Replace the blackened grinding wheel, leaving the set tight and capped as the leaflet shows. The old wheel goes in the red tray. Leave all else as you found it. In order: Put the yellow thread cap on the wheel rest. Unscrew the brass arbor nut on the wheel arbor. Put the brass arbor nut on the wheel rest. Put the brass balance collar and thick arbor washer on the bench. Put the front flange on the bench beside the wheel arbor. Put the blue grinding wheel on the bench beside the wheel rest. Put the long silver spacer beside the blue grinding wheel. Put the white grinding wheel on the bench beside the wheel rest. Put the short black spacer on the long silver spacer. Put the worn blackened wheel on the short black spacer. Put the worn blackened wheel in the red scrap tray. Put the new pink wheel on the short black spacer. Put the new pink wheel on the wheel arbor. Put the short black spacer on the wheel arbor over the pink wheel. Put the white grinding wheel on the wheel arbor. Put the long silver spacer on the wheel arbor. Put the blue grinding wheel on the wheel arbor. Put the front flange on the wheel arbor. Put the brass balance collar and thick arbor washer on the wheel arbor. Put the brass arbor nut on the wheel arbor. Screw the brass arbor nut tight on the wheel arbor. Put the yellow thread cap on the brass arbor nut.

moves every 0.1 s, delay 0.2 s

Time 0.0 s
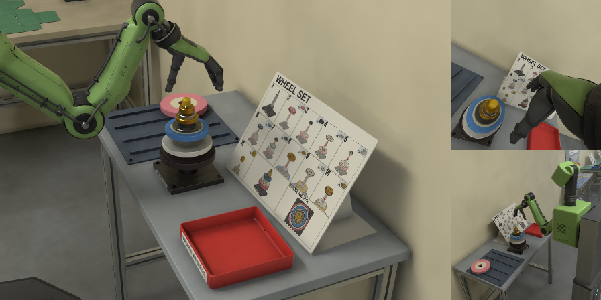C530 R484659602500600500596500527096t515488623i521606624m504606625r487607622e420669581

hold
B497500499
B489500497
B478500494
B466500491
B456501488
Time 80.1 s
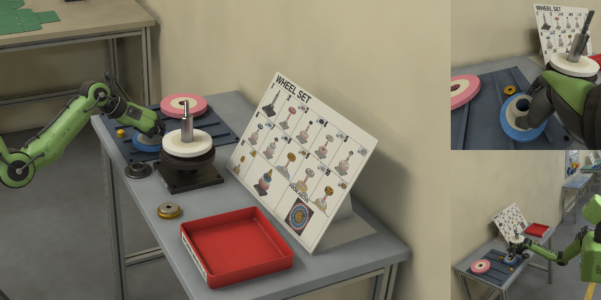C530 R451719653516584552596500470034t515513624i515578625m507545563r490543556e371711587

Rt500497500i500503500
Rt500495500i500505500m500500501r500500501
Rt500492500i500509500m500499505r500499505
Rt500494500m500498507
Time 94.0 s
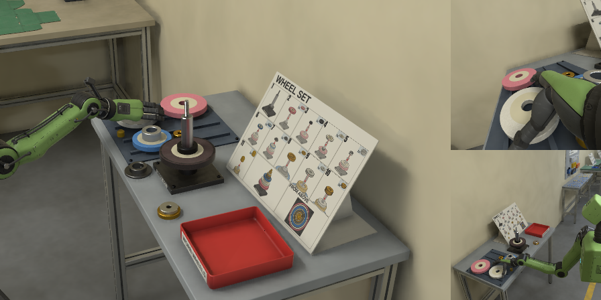C530 R435725693508564576599490498096t516467610i521626611m504628611r487628607e355715606

R506464497499501500500
R513460491497503500500
R527462480494506501500
R537467470492508502500
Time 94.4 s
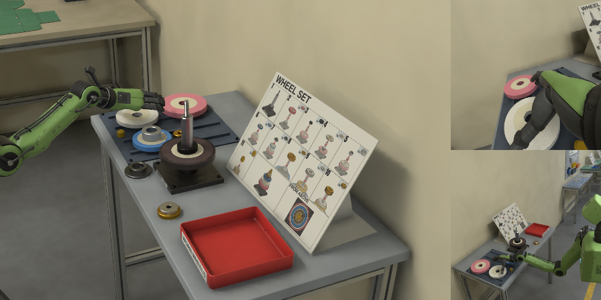C530 R437714692509565575599490497096t516467610i521626610m504627611r487627607e357714607

R541469464492510502500
R540468461492511502500
R538467459493512502500
R535466457494512502500
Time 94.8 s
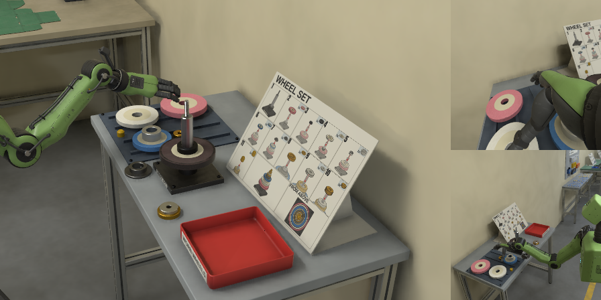C530 R452701679516573567599491486096t516467610i521626610m504627611r487627607e371707606

R531465455495513502500
R528464454495513502500
R525463453496513503500
R522463452496514503500
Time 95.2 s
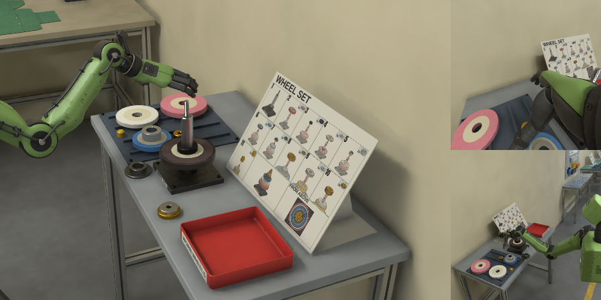C530 R466686661525578557595493469096t516467610i521626610m504627611r487627607e384697601

R519463450497514503500
R516463449498515503500
R512463448499515503500
R508468449500515503500
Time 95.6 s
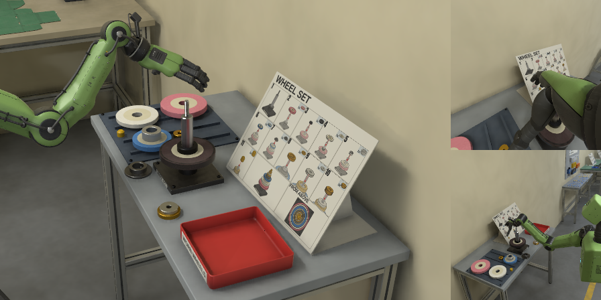C530 R475671641531582548587495451096t516467610i521626610m504627611r487627607e394685595

R505483451500516503500
R502500458500515503500
R501514474500510502500
R500518490500505501500
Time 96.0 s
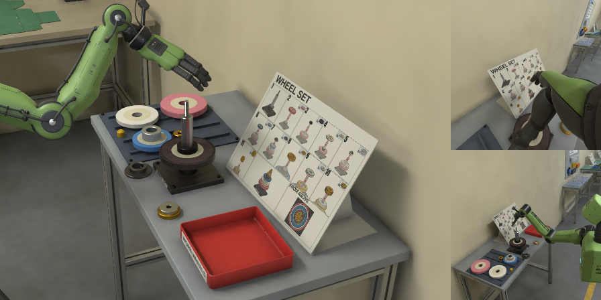C530 R478661620538583541574499433096t516467610i521626610m504627611r487627607e401676587

R500513499
hold
hold
hold
